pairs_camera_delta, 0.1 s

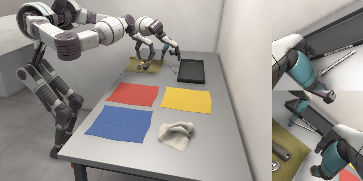R 55 -220 1474, -1 90 44, 100 5 -8, 40, tips 21 28 153, 30 88 154, 6 88 154. L 251 -231 1623, 0 90 44, -100 1 -1, 72, tips 22 5 154, 21 -120 155, 8 -54 93. Base. Camera 1435, 0 -90 -44

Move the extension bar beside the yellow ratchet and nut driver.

R: position x=+0 y=+0 z=+0 grip=+1 thumb thumb_x=+0 thumb_y=+0 thumb_z=+0 index index_x=+0 index_y=+0 index_z=+0 middle middle_x=+0 middle_y=+0 middle_z=+0 | L: position x=+0 y=+2 z=-2 rotation rx=+0.0 ry=-0.8 rz=-0.4 grip=-1 thumb thumb_x=+0 thumb_y=+0 thumb_z=+0 index index_x=+0 index_y=-1 index_z=+1 middle middle_x=+0 middle_y=+0 middle_z=-1 | base forward=+0 left=+0 turn_left=+0.0
